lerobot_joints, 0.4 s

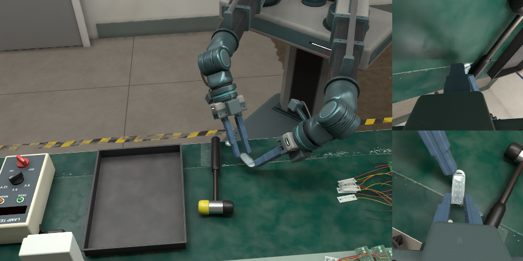R joints -23 109 114 29 -63 -51, 684 214 44, 25 58 -77, 92 -39 0, 20. L joints 23 101 132 40 -91 44, 688 274 46, 23 -60 -77, 86 -24 45, 0. Torso joints 490. Camera 1288 630 789, -53 -51 -68, -66 75 -4
{"right_j1.pos": -23.1, "right_j2.pos": 109.3, "right_j3.pos": 113.9, "right_j4.pos": 29.4, "right_j5.pos": -62.7, "right_j6.pos": -51.3, "right_grip.pos": 24, "left_j1.pos": 22.9, "left_j2.pos": 101.2, "left_j3.pos": 131.6, "left_j4.pos": 40.0, "left_j5.pos": -91.3, "left_j6.pos": 44.1, "left_grip.pos": 0, "t1.pos": 489.7}

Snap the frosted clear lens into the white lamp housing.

{"right_j1.pos": -15.6, "right_j2.pos": 121.7, "right_j3.pos": 126.1, "right_j4.pos": 40.3, "right_j5.pos": -62.3, "right_j6.pos": -61.9, "right_grip.pos": 20, "left_j1.pos": 23.1, "left_j2.pos": 100.6, "left_j3.pos": 131.0, "left_j4.pos": 40.2, "left_j5.pos": -91.2, "left_j6.pos": 43.8, "left_grip.pos": 0, "t1.pos": 489.8}
